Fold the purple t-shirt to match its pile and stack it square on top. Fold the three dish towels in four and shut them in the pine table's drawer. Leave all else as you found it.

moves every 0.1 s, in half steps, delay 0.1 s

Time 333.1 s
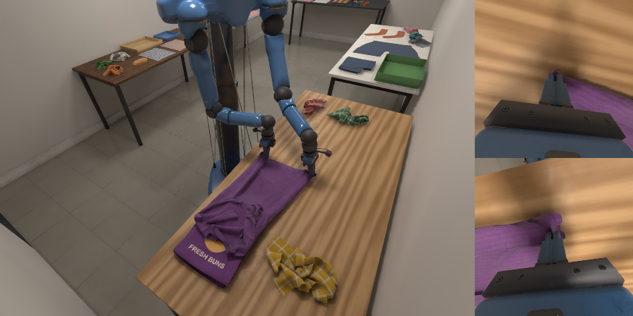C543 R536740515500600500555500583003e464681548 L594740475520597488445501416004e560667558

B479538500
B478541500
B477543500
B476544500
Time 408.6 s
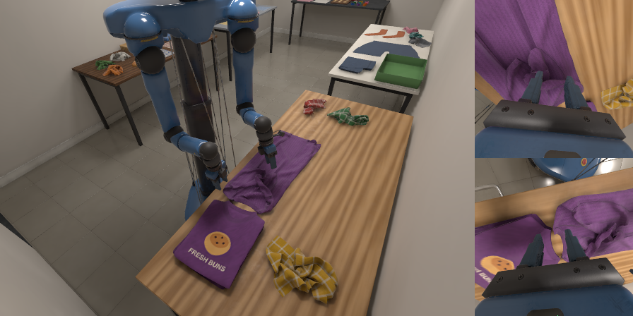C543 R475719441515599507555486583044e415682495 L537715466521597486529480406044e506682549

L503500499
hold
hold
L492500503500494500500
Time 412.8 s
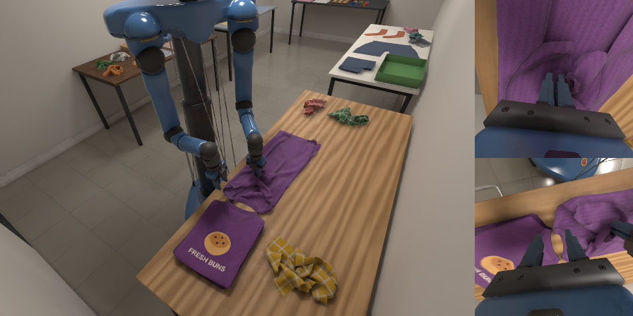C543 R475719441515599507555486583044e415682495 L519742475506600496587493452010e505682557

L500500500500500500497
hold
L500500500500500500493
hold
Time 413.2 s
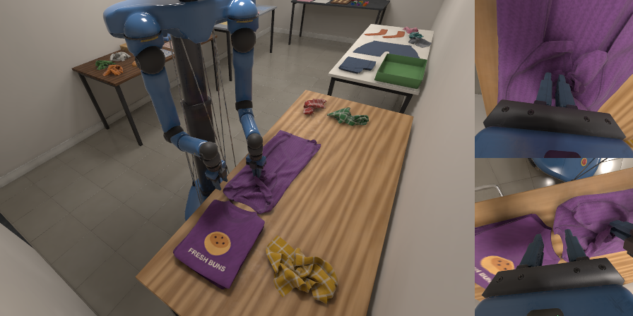C543 R475719441515599507555486583044e415682495 L519742475506600496587493452008e505682556

L500500500500500500495
hold
hold
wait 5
L497490501499502497500
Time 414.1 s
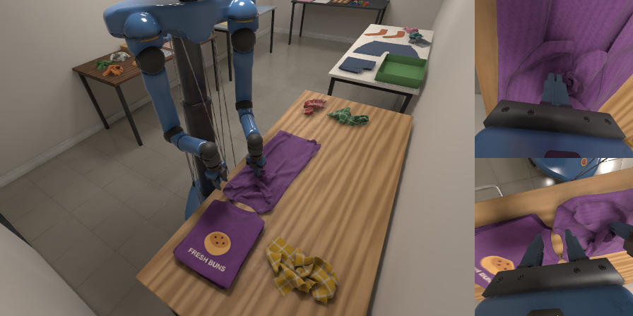C543 R475719441515599507555486583044e415682495 L519742475506600496587493452003e505682556

L496480500497502492500
L489476499497504489500
L485474499496504487500
L482480500497504485500
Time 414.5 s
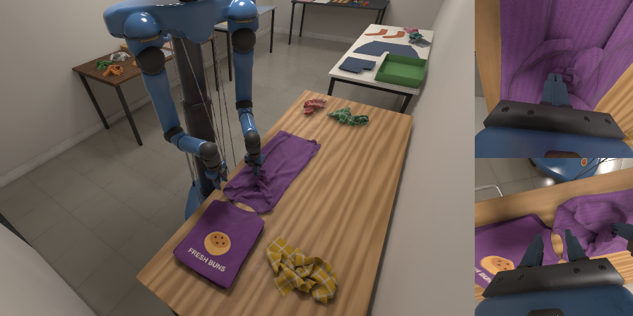C543 R475719441515599507555486583044e415682495 L518739475511599495586488450003e505682558

L479488501497506485500
L478494500495506484500
L476498499496506482500
L473500500499506481500
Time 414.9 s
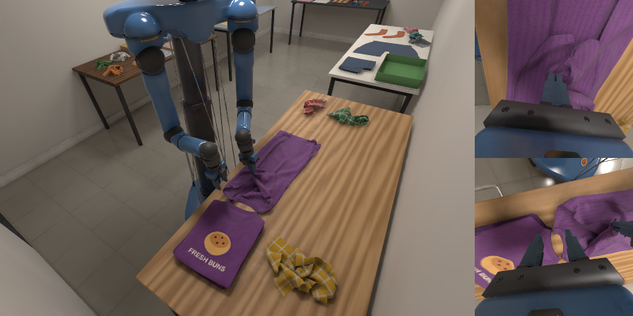C543 R475719441515599507555486583044e415682495 L513736475525596490581474447003e507682560

L471502499499506481500
L473504500499508481500
L475508500498506483500
L478512500498506483500
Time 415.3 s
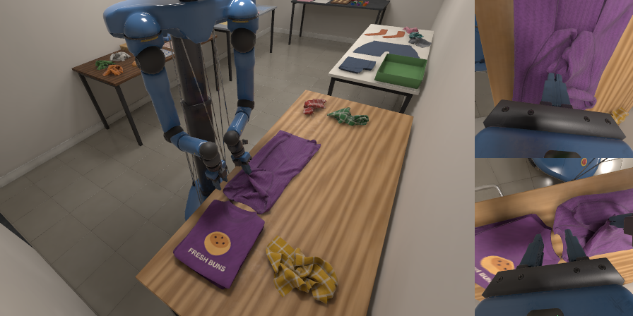C543 R475719441515599507555486583044e415682495 L508736475537592488574463444003e508682559

L479516501497506485500
L484516501498504487500
L490510502498504490500
L495504502
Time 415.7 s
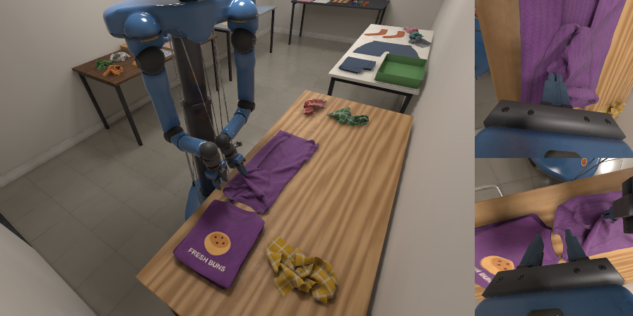C543 R475719441515599507555486583044e415682495 L503739475547587484567453442003e508682557

hold
L500500500
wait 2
L503502499
L504504497
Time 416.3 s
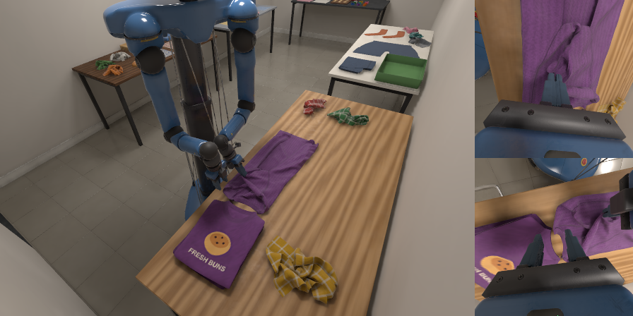C543 R475719441515599507555486583044e415682495 L503740475549586484565452442003e508682556

L505506498498500499500
L508508497
L507508499
L504504497
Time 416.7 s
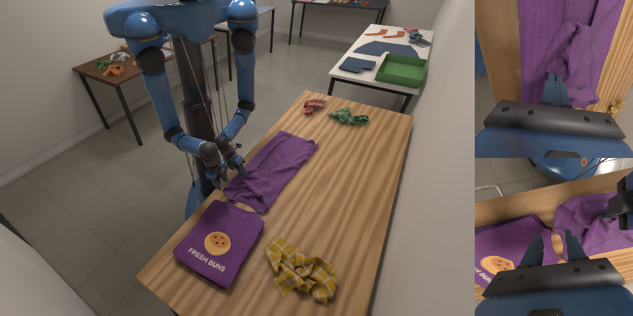C543 R475719441515599507555486583044e415682495 L504742474549586483565451442003e508682557

L501502498
L500500500
hold
hold
L500498500500500500512
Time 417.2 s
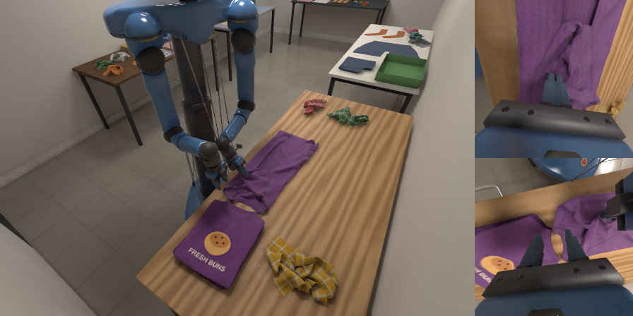C543 R475719441515599507555486583044e415682495 L504742474549586483565451442003e508682556

hold
L500500500
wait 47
L500500500500500500508
hold
hold
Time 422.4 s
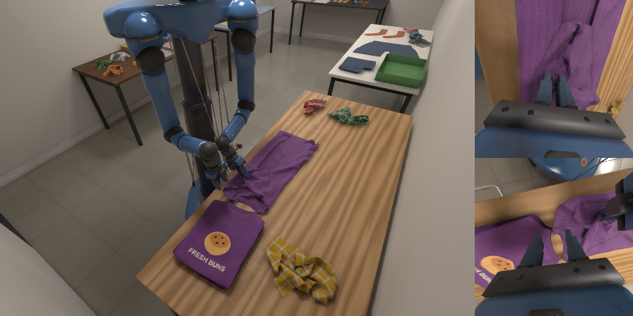C543 R475719441515599507555486583044e415682495 L504742474549586483565451442015e508682556

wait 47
L500498500500500500504
hold
L500500500
hold
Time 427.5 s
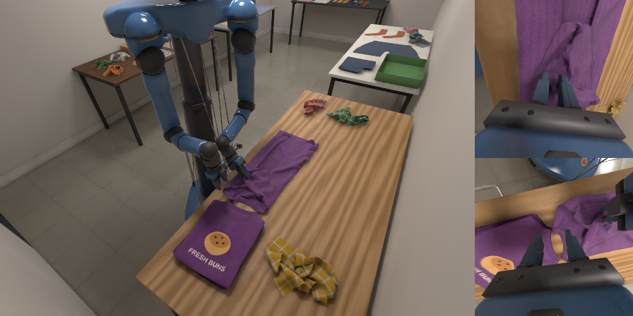C543 R475719441515599507555486583044e415682495 L504742474549586483565451442023e508682556

hold
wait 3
L489484503
R500498500 L481466506500500500504
L484452505503504504500
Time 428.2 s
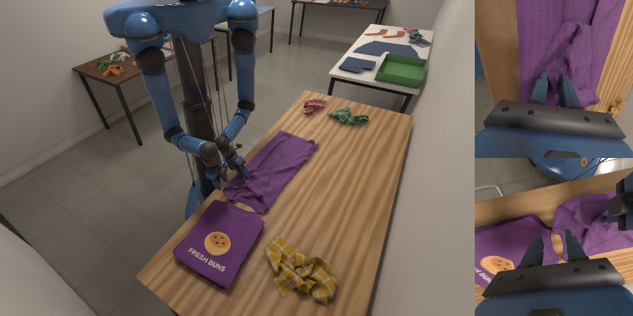C543 R475719441515599507555486583044e415682495 L503741474549586483565451442027e508682556

L492442503507510508507
L505438498511518513500
L517442493512524515507
R500500500498500499500 L522458489513526514500
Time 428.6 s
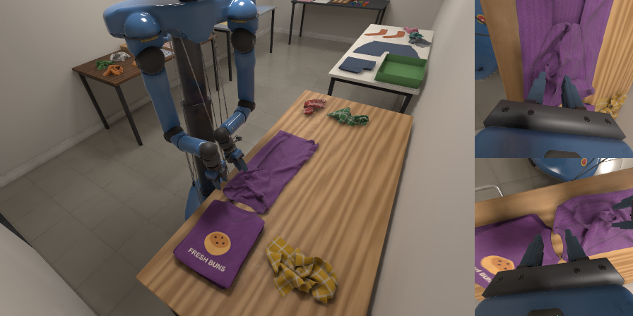C543 R475719441515599507555486583044e415682495 L502729475542589483563458435034e509682558

R500500500497500501500 L524474483513528509500
R501500503497500501500 L529480475512530504500
R500500504497500501500 L532484469510532503504
R500500504497500501500 L535484464510532503500
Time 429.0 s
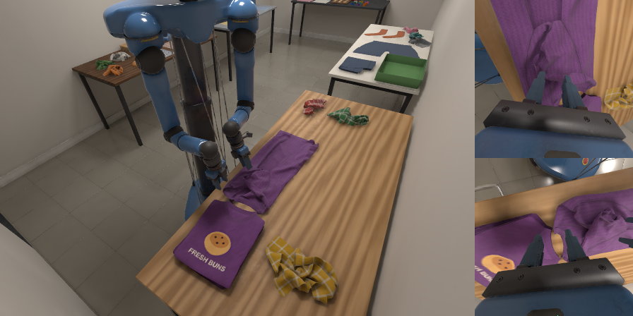C543 R475719441514599506555487583044e415682495 L507721471531594485550470419036e507682556

R502502505497500501500 L536486462510532503500
R503502508497500501500 L536490460510532503500
R502502510496500503500 L537492459510532503503
R502502510496500503500 L536492458510532503500
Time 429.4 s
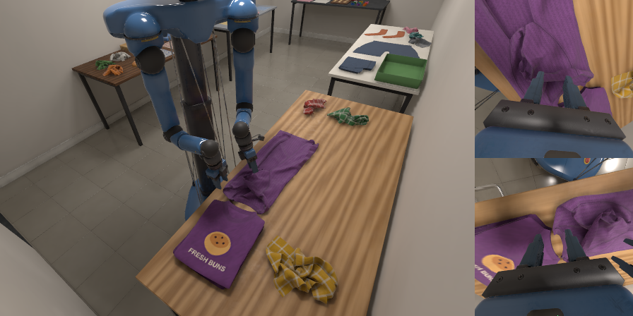C543 R475719443513599503555490583044e414682497 L516718461524596485526479406043e505682546

R502502510497500501503 L533494458512532504500
R502502510496500500500 L527496460510532503500
R503504508 L525498461510532503503
R502504510497500501500 L520500461510532503500
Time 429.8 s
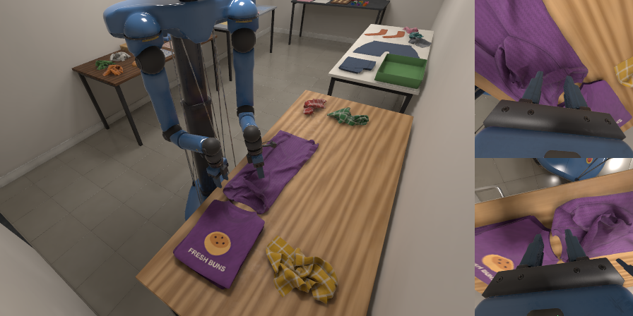C543 R475720444512599500555493583044e413682498 L523717453518598488505486401043e506681537

R503506511496500503500 L517502459507532504500
R505506512 L511506456507532504500
R504508513497500501500 L509508453507532504503
R504510513496500503500 L506510449507532504500
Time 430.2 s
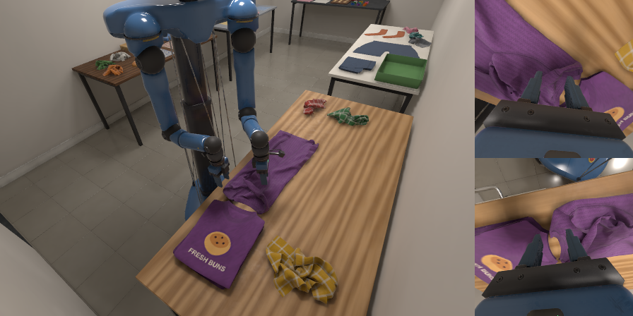C543 R476721447511599498555495583047e411682499 L526718444513599491480493402046e509679526

R506510514496500503503 L504512448506532501500
R505510516 L500514448505532503500
R505510516497500501500 L497516449507530504500
R505510512 L499512459505524503500
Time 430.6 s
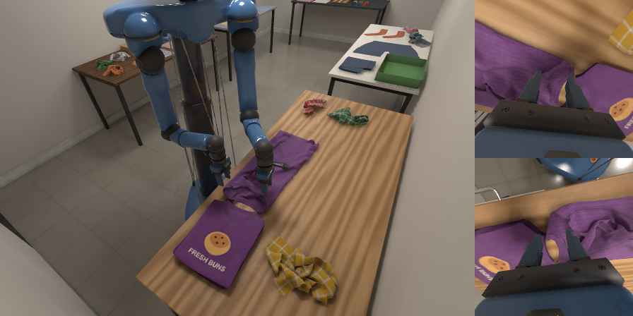C543 R477723450510599496555498583047e410682501 L527721432508599494456498410049e511674514

R503506508499500502500 L499508472504518502500
R500502504 L498504487
L497500496
hold
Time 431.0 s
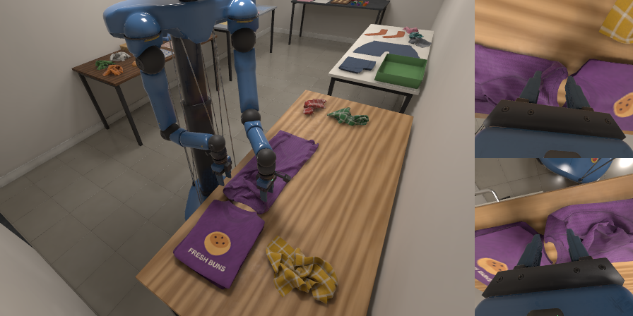C543 R478725452509599494555500583050e409682501 L527723425506600496445500417049e512671507

hold
R501508503 L499510497
R502516505 L498520495
R502524510501500503500 L497528494
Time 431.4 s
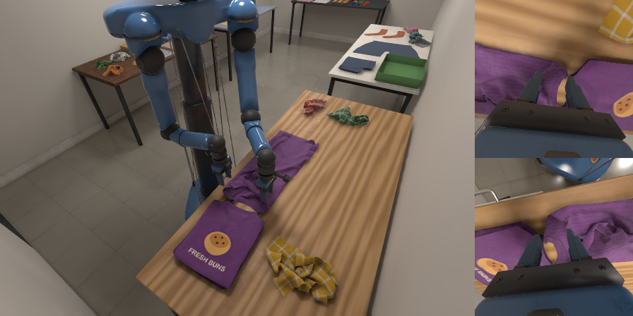C543 R478726452509599495555500583050e409682501 L527725425506600496445500417049e512670506

R502530510 L495534493501500503497
R502534510501502503500 L497538492
R501536507 L499538493
R502536505502500501500 L497538496500500500500
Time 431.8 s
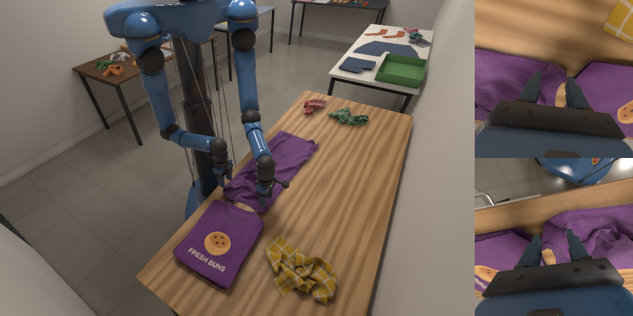C543 R478732454507600495556500583050e409682501 L526732423505600497445500417049e512669504

R501536503 L496538498
R502536501 L498538499
R499538502 L501538498
R499530502 L501530498
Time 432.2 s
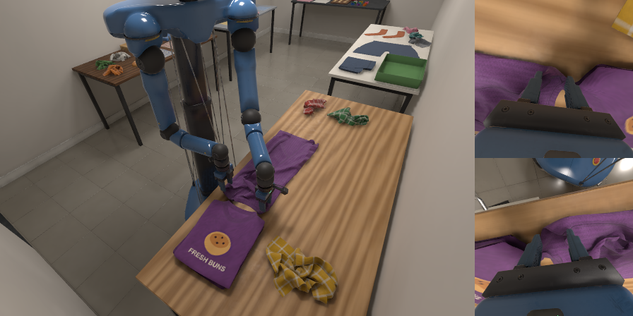C543 R479741455506600496556500583050e409682501 L526741423505600497445500417046e512668503

R500520500 L500518500
R500510500 L499508502
hold
hold
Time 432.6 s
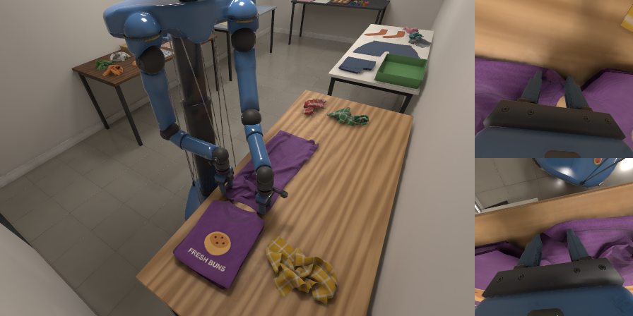C543 R479746455506600496556500583050e409682502 L526746423505600497445500417046e512667501

L500500500
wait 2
R502500501 L500502500
R502502501 L500506500
R500504500 L500506500
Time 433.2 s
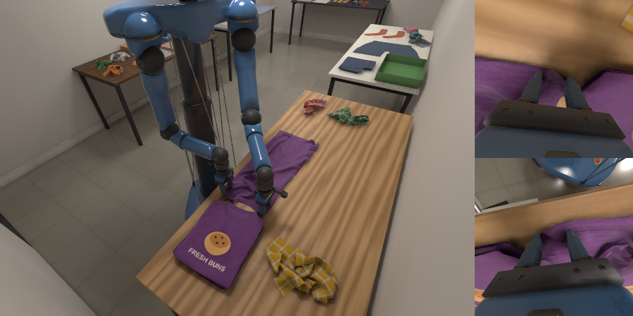C543 R479746455506600496556500583050e409682502 L526746423505600497445500417046e512667501

L500506500
L500506500
R500502500 L500506500
L502506501
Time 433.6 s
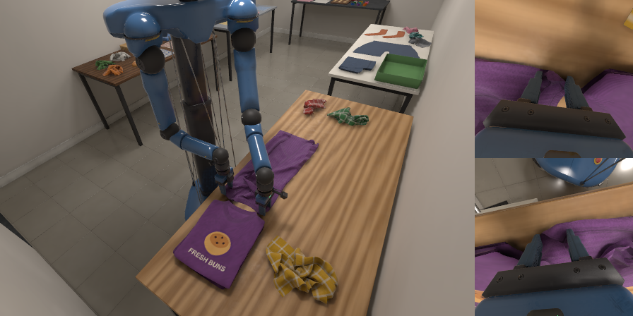C543 R479746455506600496556500583050e409682501 L526747423505600497445500417046e512667501

R501502498500500500494 L502506501500500500494
R501502498
R500502500 L500506500
R500504500
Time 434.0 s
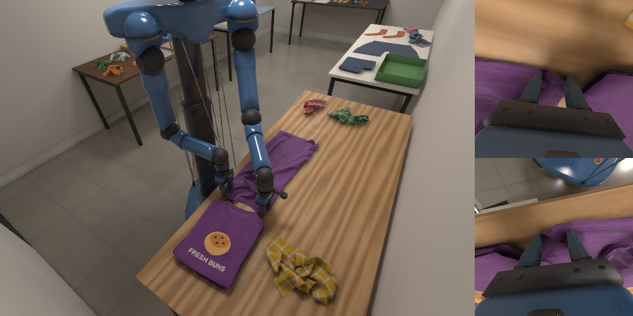C543 R479747455506600496556500583050e409682501 L526747423505600497445500417046e512667500

L500506500
R501502498
R501504498500500500495 L500506500499500502496
hold
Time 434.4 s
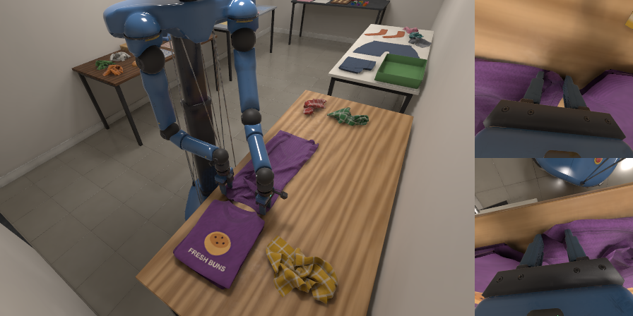C543 R479747455506600496556500583044e409682501 L526747423505600497445501417040e512667500

hold
R500504500
R500506500499500502495 L498508499498500499494
hold
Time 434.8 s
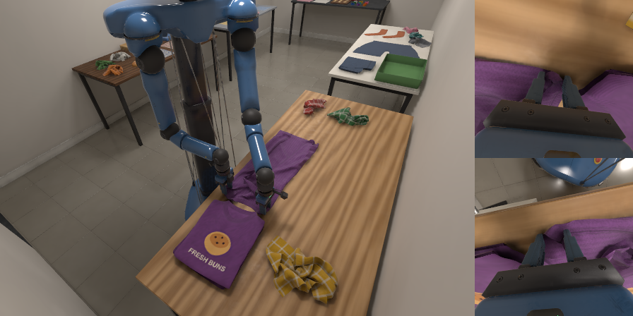C543 R479747455507600496556500583034e409682501 L526747423505600498445501417031e513666500

R499504497500500500494 L499506497499500502496
hold
R499506497499500502495 L499506497497500501494
hold
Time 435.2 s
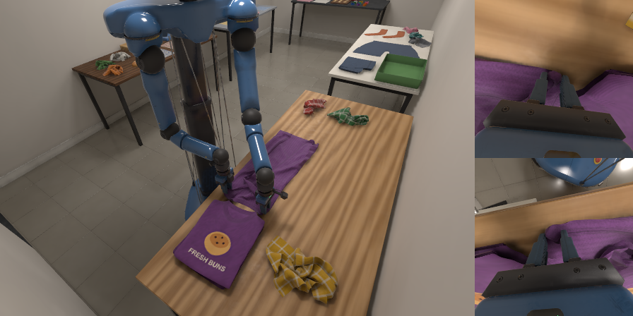C543 R479747455507600496556500583024e409682501 L526747423504600497445500417022e513666500

R498506499500500500494 L500506500500500500495
hold
R497504496499500502494 L498506499499500502495
hold
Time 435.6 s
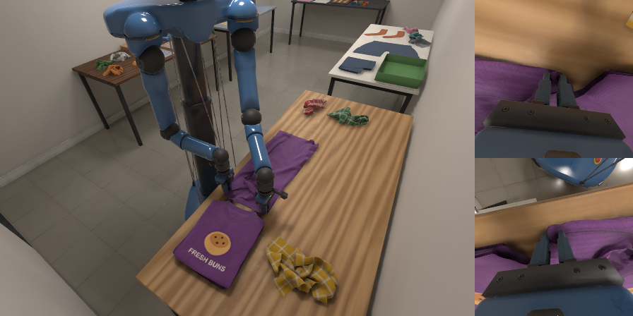C543 R479747455506600496556500583014e409682501 L526747423504600497445500417014e513667500

R499506497500500500495 L498506499498500499496
hold
R498506499500500500497 L498506499500500500497
hold
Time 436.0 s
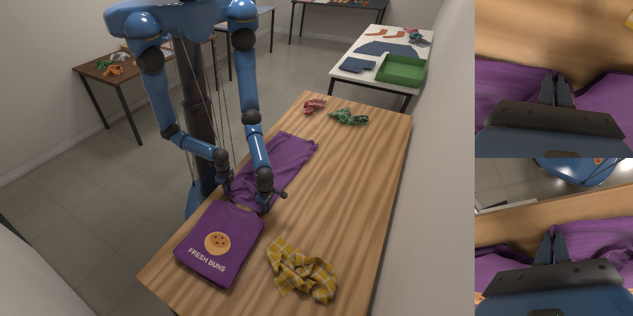C543 R479747455506600496556500583006e409682501 L526747423505600497444500417006e512667501

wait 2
R500504500
hold
R498506499
hold
L500506500
hold
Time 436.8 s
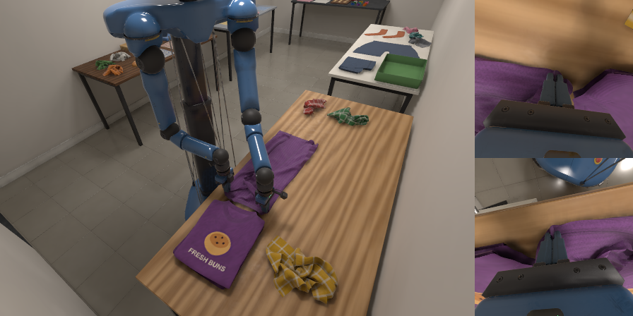C543 R479747455506600496556500583005e409682501 L526747423505600497444500417006e512667500

hold
hold
hold
hold
hold
hold
hold
hold
hold
hold
hold
hold
hold
hold
hold
hold
hold
hold
hold
L500504500
hold
L500506500
hold
L500506500
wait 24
R500496500 L500498500
R502486501501500503500 L501488503
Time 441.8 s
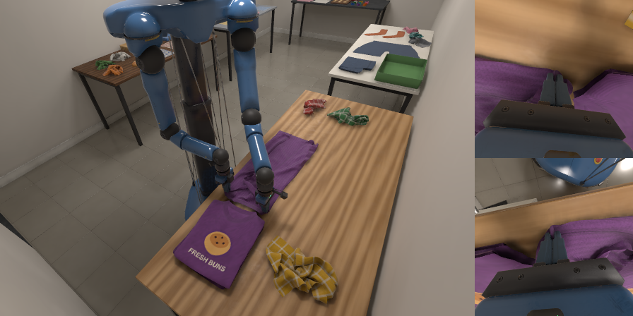C543 R479747455506600496556500583005e409682501 L526747423505600497444500417006e512667500

R503476504 L504478505
R506468505 L505470507499500502500
R506466510497500501500 L506466510496500503495
R507464513 L508466511
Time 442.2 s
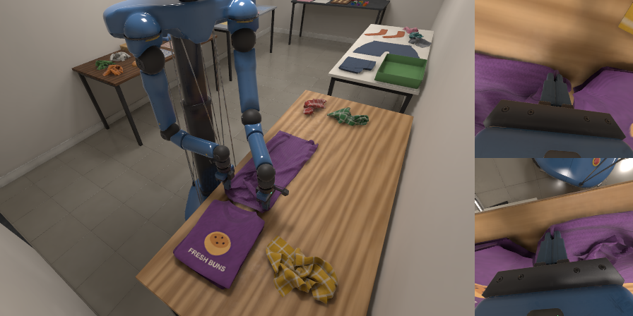C543 R480742456505600496556500583005e409682501 L527742424504600496444499417005e512669503

R510466514497500501500 L510468514496500503500
R512470515496500500500 L514468516496500503500
R513472518 L515472519496500503500
R515474519497500501500 L516474517496500503500
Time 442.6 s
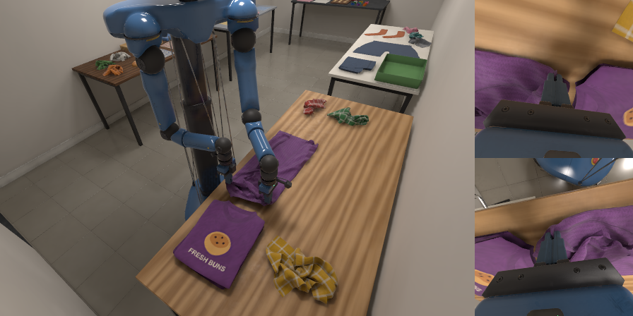C543 R482734460505600493556503583005e409682501 L530734428502600493444495417003e513672510

R517476520497500501500 L517476520496500503500
R518478523497500501500 L516480522496500503500
R518482525496500500500 L518482523496500503500
R518484525496500500500 L519484524496500503500
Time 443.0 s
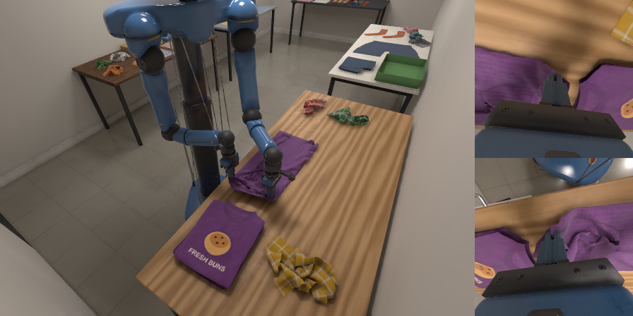C543 R486729464505599491556505583005e410682500 L533729432500600490444492417003e514674514

R514488521 L517488520496500503500
R510494514 L512492515
R505498507500500500500
L502500501
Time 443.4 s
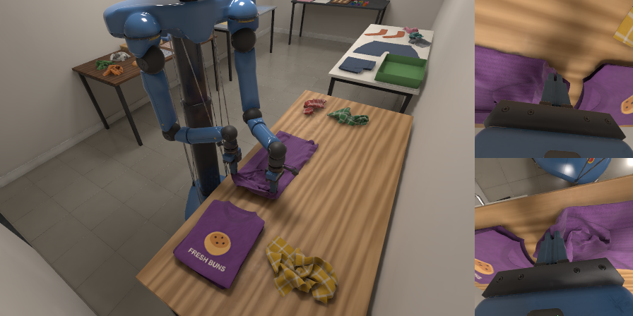C543 R489727468504599489556507583005e412682500 L536727436498599488445489417003e515676519

hold
hold
hold
hold
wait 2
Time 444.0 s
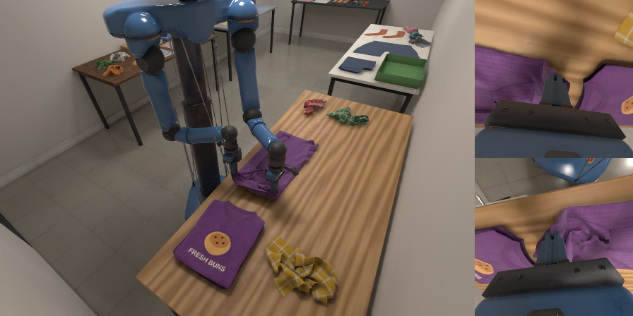C543 R489727468504599489556507583005e412682500 L536727436499599488445490417003e515676519

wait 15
B498503500
B496508500
B494513500
B492517500
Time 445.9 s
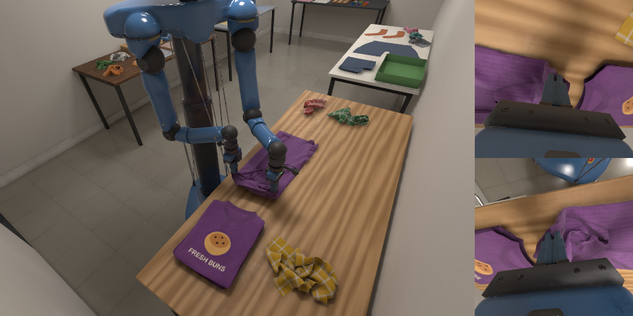C543 R489727469505599489556507583005e413682501 L537727437499599489445490417003e516676520

B490520500
B488524499
B486527499
B485531499
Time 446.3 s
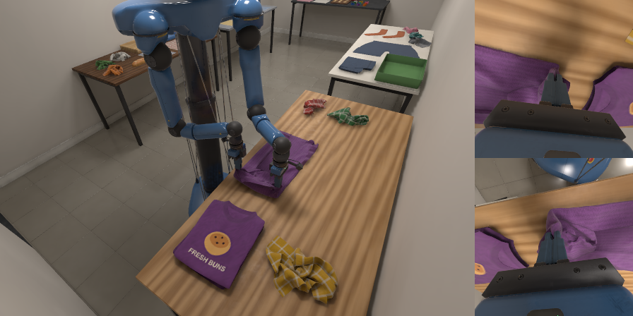C543 R497727479504599489556507583005e420682512 L544727446499599488444490418003e524676531

B484533500
B482536500
B480539499
B479542499
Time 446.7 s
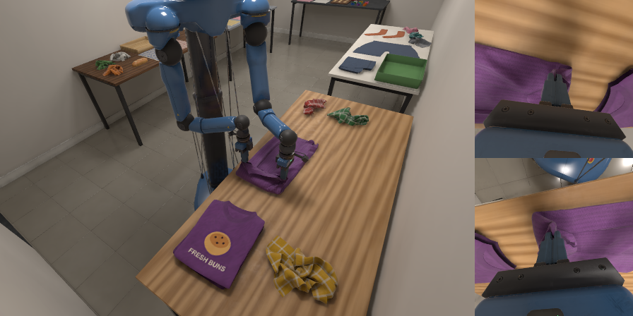C543 R507727493504599489556507583005e431682527 L554727460499599489444490418003e534676546

B479543499
B478544499
B477546499
B477547500
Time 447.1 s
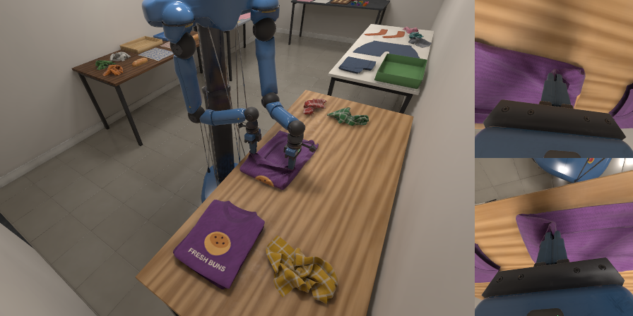C543 R519727510504599489556507582005e444682545 L566727478499599488444490418003e547676563

B477547500
B477547499
B476547499
B477546499
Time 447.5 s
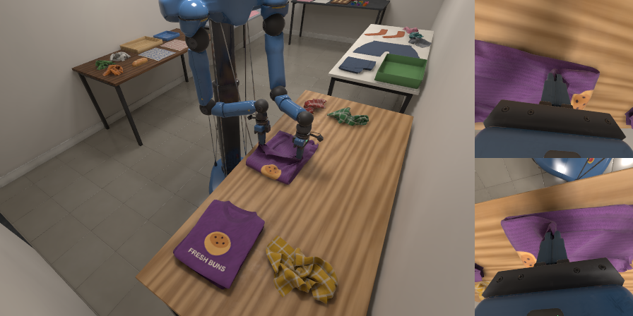C543 R532727527504599489556507582005e455682559 L579727494498599488444490418003e558676578

B478545499
B478544499
B479543499
B480541499
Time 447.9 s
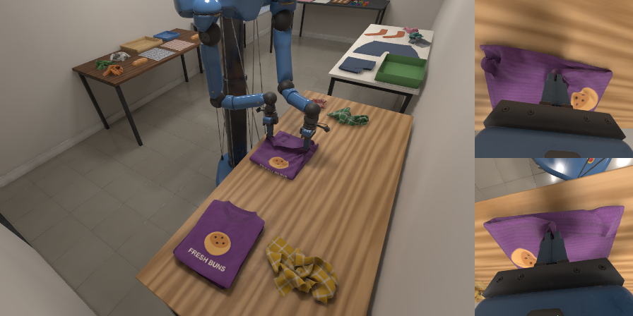C543 R546727547504599489556507582005e471682582 L594727514498599488444490418003e574676600

B481538500
B482535500
B484533499
B485530499
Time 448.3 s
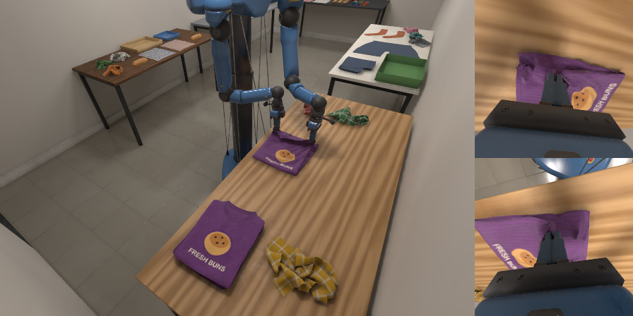C543 R557727561504599489557507582005e480682593 L604727528498599488444489418003e583676611

B487526500
B489522500
B491519500
B492515500
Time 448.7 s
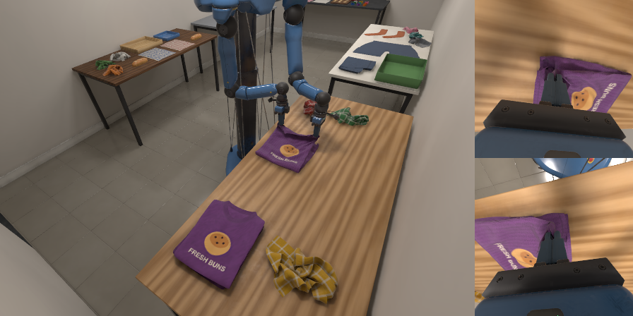C543 R565727573504599489557507582005e489682606 L612727540498599488443489418003e592676624

B494511500
B497507499
hold
hold
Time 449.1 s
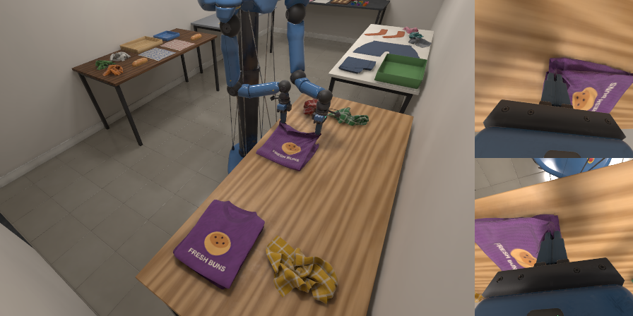C543 R568727576504599488557507582005e491682609 L615727543498599488443489418003e594676627

hold
hold
hold
R501498503
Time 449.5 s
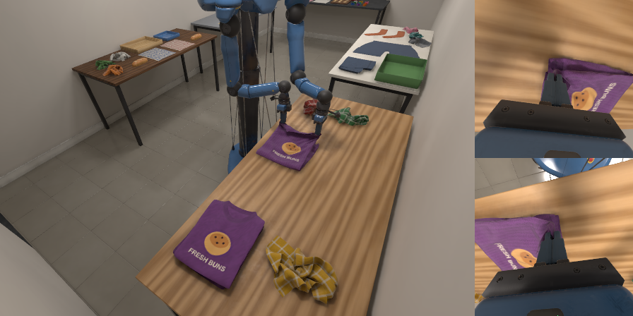C543 R568727576504599489557507582005e491682609 L615727543499599489443490418003e594676626

hold
hold
hold
hold
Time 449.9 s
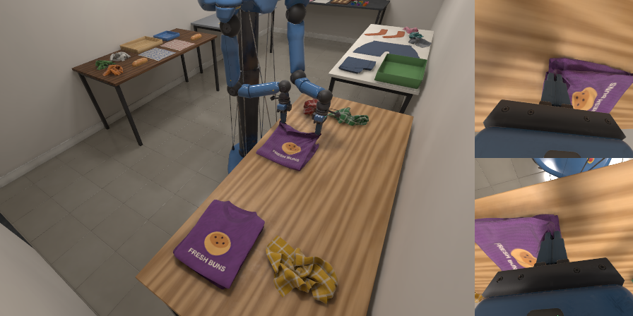C543 R568727576504599489557507582005e491682609 L615727543498599488443490418003e594676626

hold
hold
hold
hold
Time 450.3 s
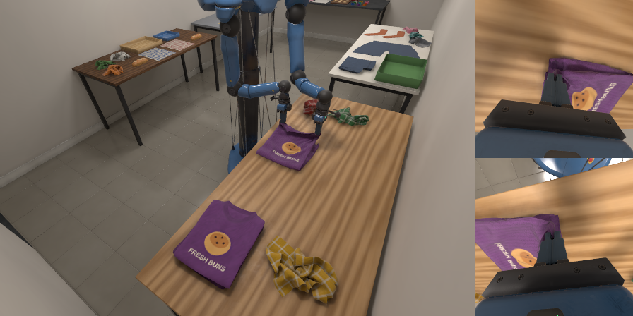C543 R568727576504599489557507582005e491682609 L615727543498599488443490418003e594676626

R497500496 L497500496 B499502500
R495500493 L495500493 B498504500
R494498490 L494498490 B497505500
R492498489 L493498487 B496507500
